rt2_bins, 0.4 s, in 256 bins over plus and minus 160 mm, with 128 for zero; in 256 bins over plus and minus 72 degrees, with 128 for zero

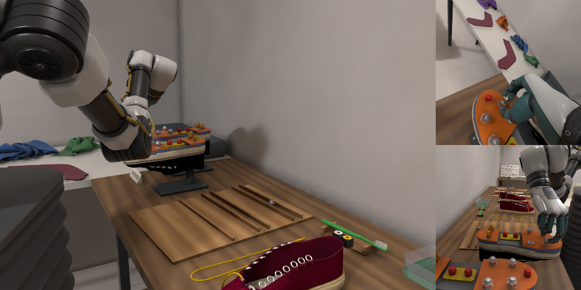R 615 -214 187, 0 0 -100, 64 77 0, 24, tips 15 26 124, 24 65 125, 7 66 125, -10 40 66, -21 39 59. Base. Camera -496 -360 418, 97 -9 -24, -10 -100 -1

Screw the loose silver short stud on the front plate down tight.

0 128 128 116 128 128 128 196 128 128 128 128 128 128 128 128 128 128 128 128 128 128 128 128 128 128
